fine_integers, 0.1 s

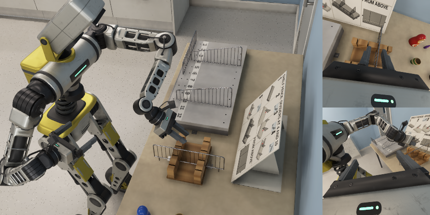R 248 -213 323, 13 98 -14, 99 -14 -8, 110. L 531 31 169, 74 13 -66, 20 -98 3, 30. Base. Camera 982 -815 1296, -38 60 -70, 88 46 -8
24834,-21314,32269,-14492,-11694,-11703,11000,53050,3075,16950,-27965,-3014,-12698,3023,0,0,0

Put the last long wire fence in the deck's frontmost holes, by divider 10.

24833,-21305,32305,-14488,-11696,-11709,11000,53630,1595,14550,-28056,-2909,-12754,3023,-5,0,0
